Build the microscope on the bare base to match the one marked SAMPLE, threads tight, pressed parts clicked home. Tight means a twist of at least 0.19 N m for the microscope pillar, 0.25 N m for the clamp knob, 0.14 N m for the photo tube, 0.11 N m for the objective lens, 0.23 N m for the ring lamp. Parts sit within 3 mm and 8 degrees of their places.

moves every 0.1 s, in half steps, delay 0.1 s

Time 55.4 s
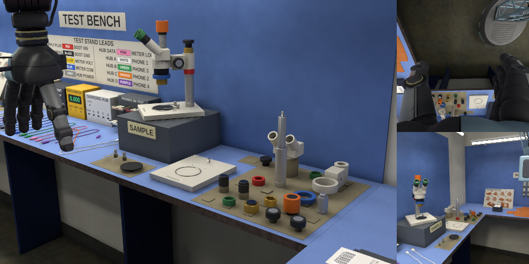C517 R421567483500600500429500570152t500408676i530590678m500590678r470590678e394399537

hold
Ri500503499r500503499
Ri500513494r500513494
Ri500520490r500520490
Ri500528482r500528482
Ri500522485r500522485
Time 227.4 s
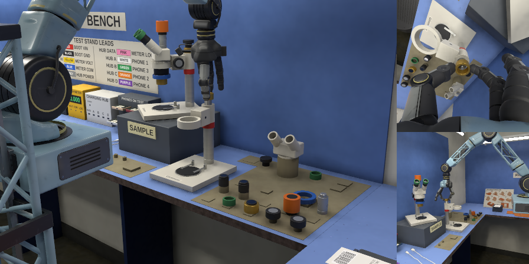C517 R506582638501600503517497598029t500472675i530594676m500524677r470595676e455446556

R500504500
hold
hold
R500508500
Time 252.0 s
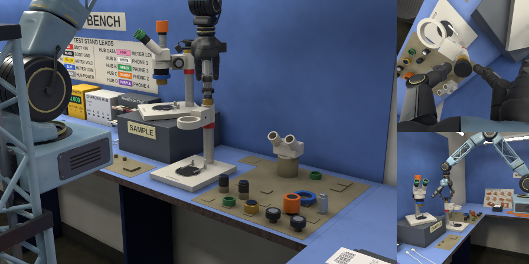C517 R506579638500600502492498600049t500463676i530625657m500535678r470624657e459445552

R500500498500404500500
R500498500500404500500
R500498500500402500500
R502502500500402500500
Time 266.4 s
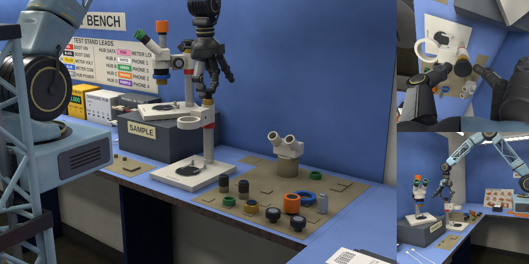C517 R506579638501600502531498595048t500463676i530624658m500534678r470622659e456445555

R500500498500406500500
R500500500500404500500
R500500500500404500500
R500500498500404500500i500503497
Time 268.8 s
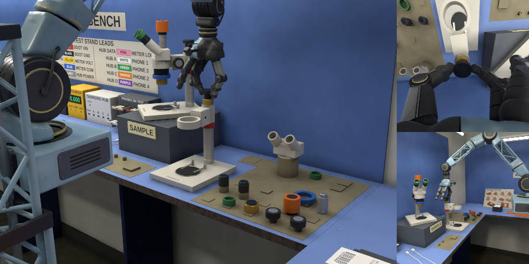C517 R506580638497600502438497578034t500469675i530607670m500527677r470610669e465447550

R500498498500596500500r500498501
R500498498500596500500i500496502r500497502
R500498498500596500500i500495502r500496502
R500498498500596500500
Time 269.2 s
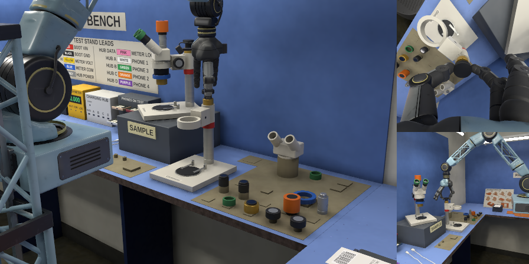C517 R506580638499600502510498599034t500470675i530599675m500527677r470605672e456445555

R500498498500596500500
R500498498498596500500m500460481r500498501
R500498498498596500500r500497501
R500498498500596500500
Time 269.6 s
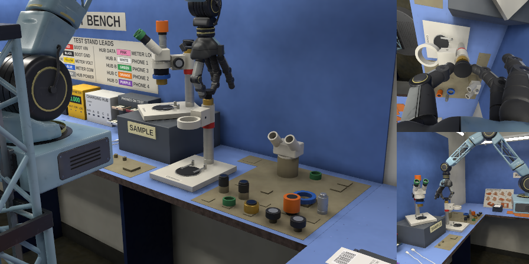C517 R506580638501600502564498577034t500470675i530595676m500527677r470601674e451445558

R500498498500596500500
R501498496500596500500r500496501
R501498496498596500500
R501498496498598500500
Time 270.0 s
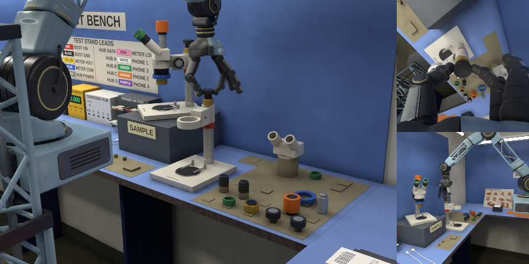C517 R506580639502600500598498518034t500470675i530595676m500527677r470598675e444446563

R501498496500598502500
R501498496500598500500
R501498496500584500500
R499498498500550500500
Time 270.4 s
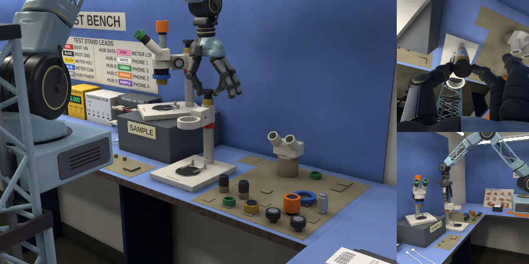C517 R507580639501600497583498444034t500469675i530595676m500527677r470595676e437449570

hold
hold
R499498498498522501500
R501498496500542502500
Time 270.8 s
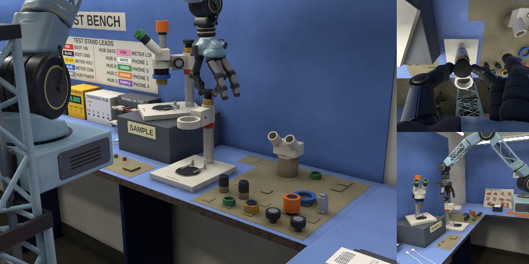C517 R507579639501600497573497432034t500469675i530595676m500527677r470595676e436450571

R499498498500534500500
R499498496500514500500
hold
hold
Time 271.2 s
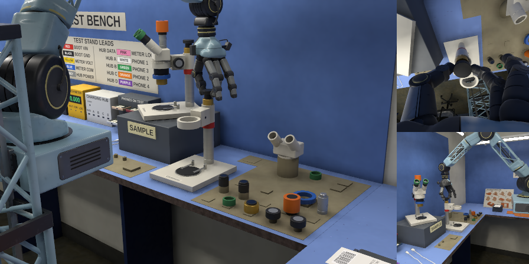C517 R507579638500600497559497419034t500469675i530595676m500527677r470595676e435450572

R499498498500524500500
R499498498500544500500
R499498498500536500500
hold
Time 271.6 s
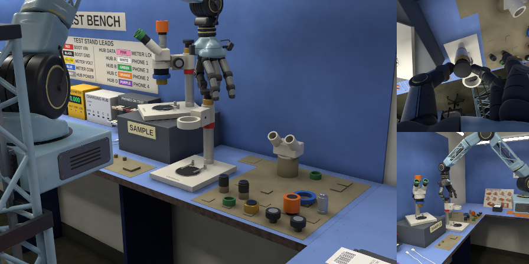C517 R507579638500600497547497412034t500469675i530595676m500527677r470595676e434451573

hold
R500498498500524500500
R499498496500546502500
R499498498500538502500
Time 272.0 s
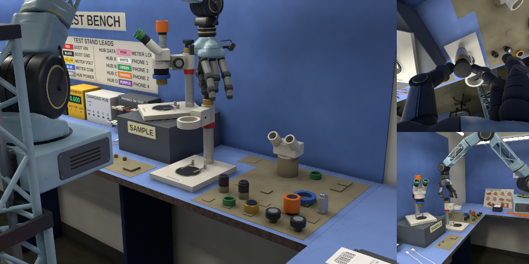C517 R507579638500600497537497407035t500469675i530595676m500527677r470595676e433451574

R497498497500518502500
R495498497500506500500
hold
Rt500520493m500470488
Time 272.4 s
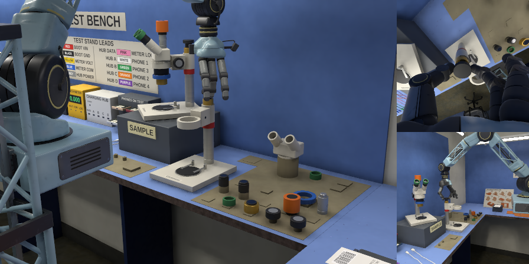C517 R507579638499600497523497403034t500469675i530595676m500527677r470595676e432452575

Rt500507498m500489497
Rt500499500m500500501
Rm500501500
hold
Rt500500499m500500499
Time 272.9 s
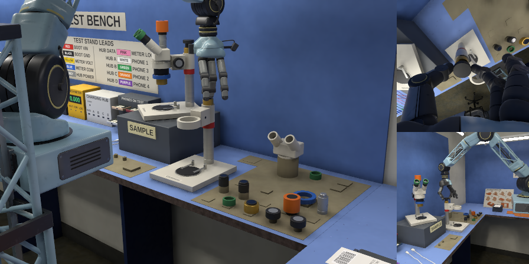C517 R507579638499600497522497402039t500467676i530595676m500529678r470595676e432452575

Rt500498500i500502499m500502500r500502499
Rt500493500i500511494m500508500r500511495
Rt500490500i500517491m500511500r500516491
Rt500492500i500517490m500508500r500521488
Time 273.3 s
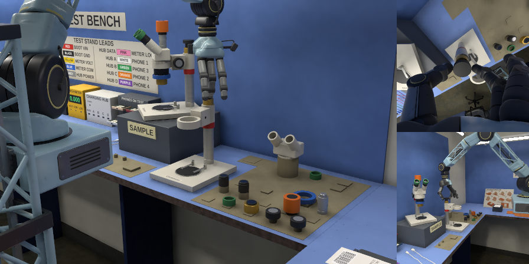C517 R507579638499600497521497402047t500464676i530600673m500533678r470600673e432452575

Rt500497500i500515490r500519488
Ri500513490r500513490
R500498500i500510492r500506494
R500486498i500507494r500505496
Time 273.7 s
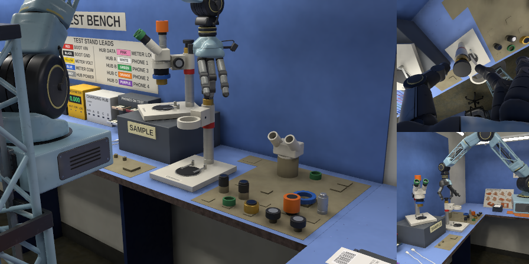C517 R507579638499600497521497402057t500459675i530619661m500539678r470620661e432452575

R500470498i500504497r500505496
R500452498
R500444500r500503497
R500454500
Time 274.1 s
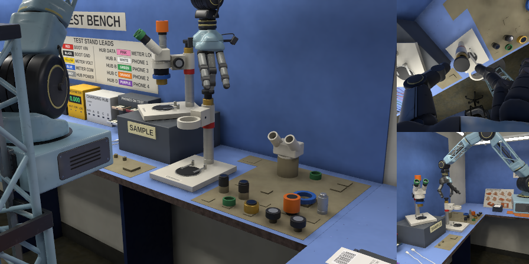C517 R507572638499600497521497402057t500459676i530625657m500539678r470623658e431450573

R500470500
R500486500r500501499
hold
hold
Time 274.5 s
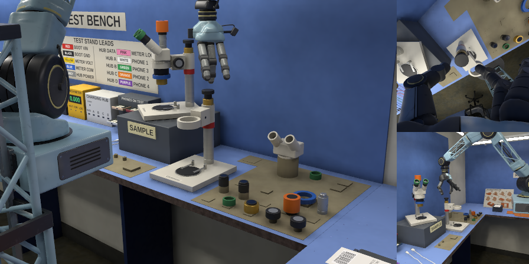C517 R507567638499600497521497402057t500459676i530625657m500539678r470624657e430448570

hold
Rt500497501i500498501m500503501r500499501
Rt500486505i500491508m500515504r500491508
R500500500t500467505i500479515m500530504r500479515
Rt500454500i500471518m500544500r500470518
Rt500461496i500474514m500533497r500475514
